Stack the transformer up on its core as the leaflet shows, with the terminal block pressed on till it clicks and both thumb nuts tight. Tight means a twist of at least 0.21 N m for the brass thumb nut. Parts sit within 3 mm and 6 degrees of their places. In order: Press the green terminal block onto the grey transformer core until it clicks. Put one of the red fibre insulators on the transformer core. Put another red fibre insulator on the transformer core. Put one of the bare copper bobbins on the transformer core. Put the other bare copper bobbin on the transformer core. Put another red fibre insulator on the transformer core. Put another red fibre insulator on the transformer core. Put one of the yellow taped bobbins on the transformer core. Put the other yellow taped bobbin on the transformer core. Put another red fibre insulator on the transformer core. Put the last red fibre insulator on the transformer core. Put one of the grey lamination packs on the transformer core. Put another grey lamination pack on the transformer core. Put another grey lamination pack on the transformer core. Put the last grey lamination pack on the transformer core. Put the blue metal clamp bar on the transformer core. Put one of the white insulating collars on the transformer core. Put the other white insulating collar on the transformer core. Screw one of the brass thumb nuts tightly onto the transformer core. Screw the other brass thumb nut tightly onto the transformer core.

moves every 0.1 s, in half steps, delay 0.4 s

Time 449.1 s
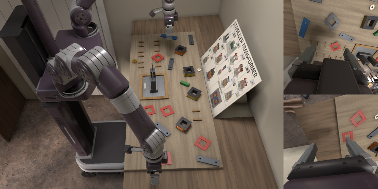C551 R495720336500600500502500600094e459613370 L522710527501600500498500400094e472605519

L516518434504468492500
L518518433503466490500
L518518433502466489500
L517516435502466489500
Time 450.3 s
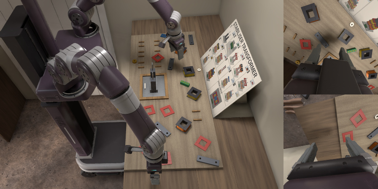C551 R495720336500600500502500600094e459613370 L531720492513599510552502414062e477613496

L516520437499472488500
L515524442499478491500
L511528457498488494500
L507530472
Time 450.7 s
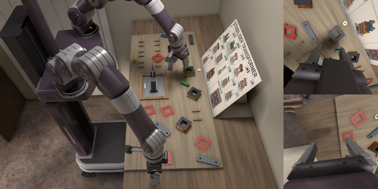C551 R495720336500600500502500600094e459613370 L535724477518597513571496430062e478619486

L502524486
L499516496
L497508500
L497502502
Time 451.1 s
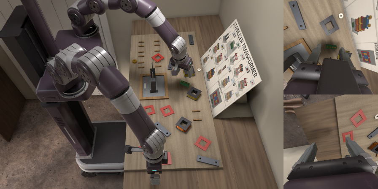C551 R495720336500600500502500600094e459613370 L539730465522596516581491443062e479628478

hold
hold
hold
hold
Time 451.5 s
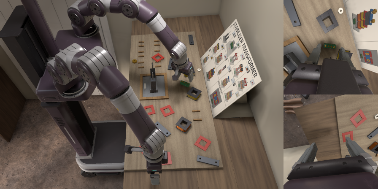C551 R495720336500600500502500600094e459613370 L539734463522596516581490443062e480632477

L495496504
hold
hold
hold
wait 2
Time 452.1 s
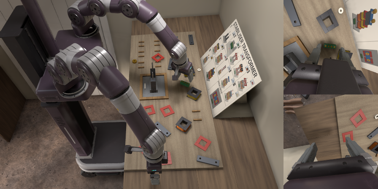C551 R495720336500600500502500600094e459613370 L539734463522596515581490443062e480632477

hold
L502516503
L505534504502498499500
L504544502
L501540502
L498532501499500498500
L498520501
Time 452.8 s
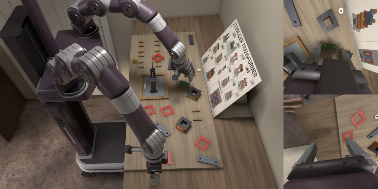C551 R495720336500600500502500600094e459613370 L539735463522596515581490443062e480633477

L498508501
hold
hold
hold
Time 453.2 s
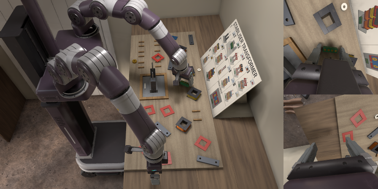C551 R495720336500600500502500600094e459613370 L540744463522596516582491443062e482640476

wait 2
R497498502500500500474 L497498502500500500460
L497500502500500500460
L497500502500500500460
L498498501500500500490
R503500508 L497490502500500500490
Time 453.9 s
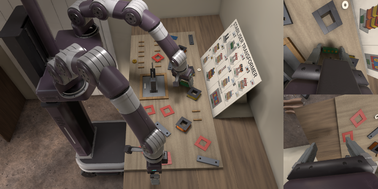C551 R495720336500600500502500600094e459613370 L540745463523596516582490443062e482641476

R511504519 L494472502500500500490
R522512533498496501500 L484448502500502500500
R532522551500494503500 L468426504500508500500
R539528560500492503500 L452414503500516500500
R543528565500492503500 L442410503500526500500
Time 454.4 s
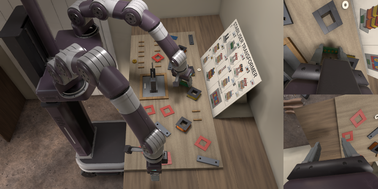C551 R495721336500600500502500600068e460613370 L540744463523596516582490443050e482641476

R539530560500492503500 L435410503502532499500
R533530552500494503500 L431412504502534499500
R524530539500496500500 L425416503503534498500
R517530527 L420422502504534499500
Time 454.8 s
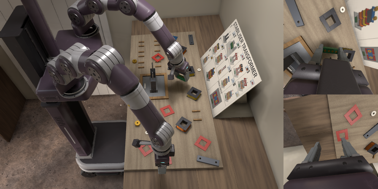C551 R502725345498600500498500600068e466616375 L534731463525596515578489438050e476626477

R509526516 L412434502504532499500
R503518508500498500500 L404450504503532498500
R500508503 L396470504505534496500
R500502503 L392488505505534496500
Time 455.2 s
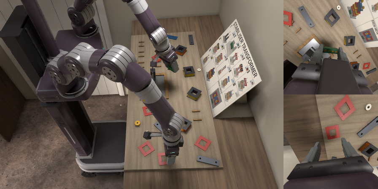C551 R510732356495600499493500600068e473622380 L520713463530595509560488421050e463605481

L402516505505534496500e452488505
L421552503505534496500
R498498501 L448582501506532495500
L476598501505532494500
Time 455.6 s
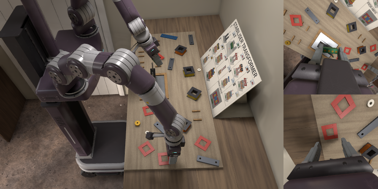C551 R512737358495600499492500600068e475625381 L501702463535594504539489409050e446593486

L491596501504528495500
L495586504502520496500
L497570502500514497500
L498554501
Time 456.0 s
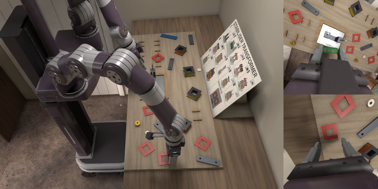C551 R512737358495600499492500600068e475626381 L485711463539592499516493402050e438597486

L498540501499502498500
L498526501e504524495
L498512501e505512494
L498504501e503504498
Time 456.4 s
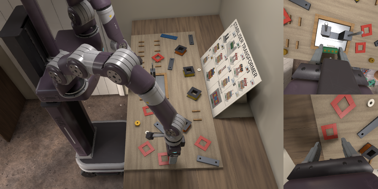C551 R512737358495600499492500600068e475626381 L484730463541591496500495400050e439615486

Le502502499
hold
hold
hold
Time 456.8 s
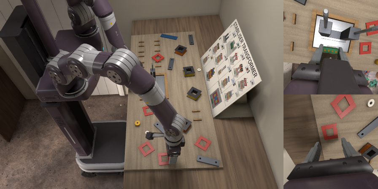C551 R512737358495600499492500600068e475626381 L484737463542591495499495400049e440621485

hold
R497496502
hold
R497496502
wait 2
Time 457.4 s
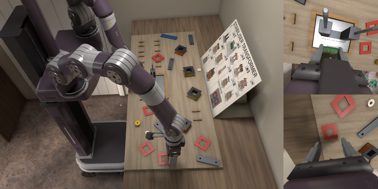C551 R512737358495600499492500600068e475626381 L484737463542591495499495400049e440621485

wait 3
R500514503 L500508500499500496500
R502532503 L502516496500500493500
R502542503 L502518496500500493500e503522490
R501540502500502497500 L502516499499500496500
R498532501 L498514501
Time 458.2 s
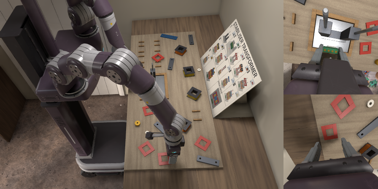C551 R511737358496600499492500600068e475625381 L484737463542591495499495400049e440621485

R497520502 L498510501
L501504502
L506500501
R498498501 L509502499
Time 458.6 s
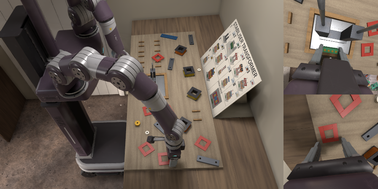C551 R512746358496600500493500600068e477632380 L485741462545589495499495400049e440625484

L508502497
L505502494502500506500
L506504491505500514500
L504506495507500520500
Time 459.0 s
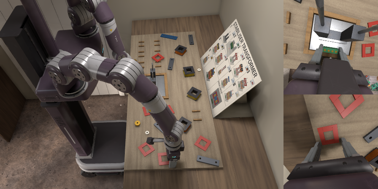C551 R512748358496600500493500600068e478634379 L486742462545589495499495400049e440627483

L502506499505500521500
L500508500502500513500
L498510501
L498514501
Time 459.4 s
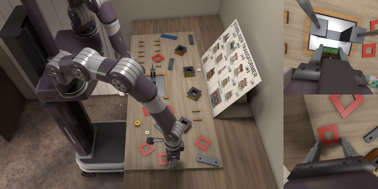C551 R512748358496600500493500600068e478634379 L486743461538593498499498400049e445625480

L500518503
hold
hold
L498508501
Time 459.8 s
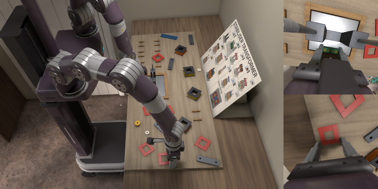C551 R512748358496600500493500600068e478634379 L486744461530595500500500400049e452623476

L498500501
L497496502
L496490501
hold
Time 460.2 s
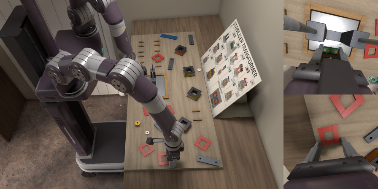C551 R512748358496600500493500600068e478634379 L486744461531595500500500400049e451624476

hold
hold
hold
R497498502500500500460 L497490502500500500519
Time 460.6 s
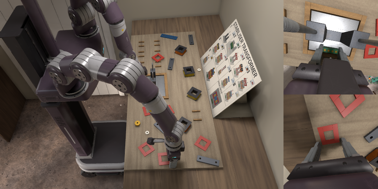C551 R512748358496600500493500600068e478634379 L486744461530595500500500400049e451623476

R497498502500500500460
R498498501500500500460
R500498503500500500490
R500498503500500500490 L498502501
R500498503500500500490e502502499 Le490506507
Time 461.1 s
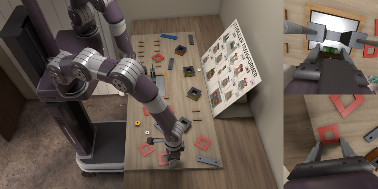C551 R512748358496600500493500600055e478634379 L486743461530596500500500400068e451622476

R498498501e503502498 Le482510516
Re503500500 Le480510517
Re503502498 Le480512517
Re503502498 Le479514518
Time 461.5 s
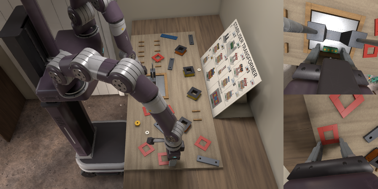C551 R512748358496600500493500600055e478634379 L486743461530596500500500400068e451622476

Re503500498 Le478514521
Re502498499 Le477518522
R498494504 L497494502e478512521
R496480508 L494480505e483494515
